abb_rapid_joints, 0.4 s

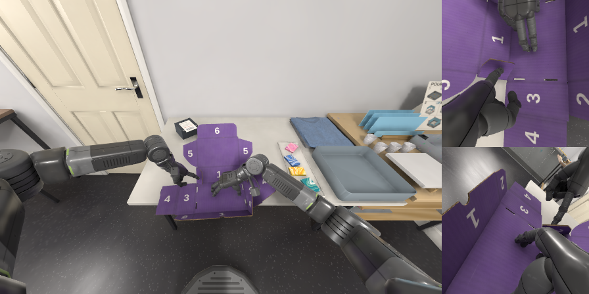R joints 43 25 -54 88 73 -68 -47, 436 -27 795, 1 2 -100, 2 100 2, 96, tips 16 -10 123, 24 106 124, 7 107 125, -10 40 66, -21 39 59. L joints 86 45 -103 100 81 -63 8, 431 194 856, -29 33 -90, -59 68 44, 1, tips 33 -79 95, 30 -149 89, 6 -40 64, -10 -38 58, -22 -38 55. Torso joints 311. Base. Head 0 41. Camera 88 0 1408, 73 0 -68, 0 -100 0
T_ROB_R: MoveAbsJ [43.1,24.7,-54.4,87.5,73.1,-67.7,-46.7], vmax, fine, tool0;
T_ROB_R: g_MoveTo 96.0;
T_ROB_R: Set_thumb [15.5,-9.8,123.1];
T_ROB_R: Set_index [23.8,105.8,124.2];
T_ROB_R: Set_middle [6.7,106.7,125.3];
T_ROB_R: Set_ring [-9.7,40.3,65.8];
T_ROB_R: Set_little [-21.5,39.3,59.5];
T_ROB_L: MoveAbsJ [85.7,45.2,-102.8,100.2,81.4,-63.3,8.4], vmax, fine, tool0;
T_ROB_L: g_MoveTo 0.5;
T_ROB_L: Set_thumb [33.0,-79.3,95.1];
T_ROB_L: Set_index [30.4,-149.2,88.7];
T_ROB_L: Set_middle [5.6,-40.5,64.0];
T_ROB_L: Set_ring [-9.6,-37.9,58.5];
T_ROB_L: Set_little [-22.1,-37.8,55.0];
Set_torso [311.3];
Set_base [0.0,0.0,0.0];
Set_head [0.1,41.3];

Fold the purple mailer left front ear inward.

T_ROB_R: MoveAbsJ [43.3,24.3,-55.1,86.9,72.1,-68.1,-45.9], vmax, fine, tool0;
T_ROB_R: g_MoveTo 95.8;
T_ROB_R: Set_thumb [15.5,-8.0,123.0];
T_ROB_R: Set_index [23.8,105.8,124.8];
T_ROB_R: Set_middle [3.7,105.8,126.3];
T_ROB_R: Set_ring [-9.8,40.4,65.8];
T_ROB_R: Set_little [-21.3,39.2,59.2];
T_ROB_L: MoveAbsJ [77.2,66.3,-100.3,106.1,90.2,-44.6,-26.7], vmax, fine, tool0;
T_ROB_L: g_MoveTo 0.2;
T_ROB_L: Set_thumb [33.0,-79.3,94.7];
T_ROB_L: Set_index [27.2,-143.6,97.1];
T_ROB_L: Set_middle [5.6,-40.6,63.9];
T_ROB_L: Set_ring [-9.4,-37.3,58.5];
T_ROB_L: Set_little [-21.9,-37.0,55.1];
Set_base [0.0,-0.1,0.0];
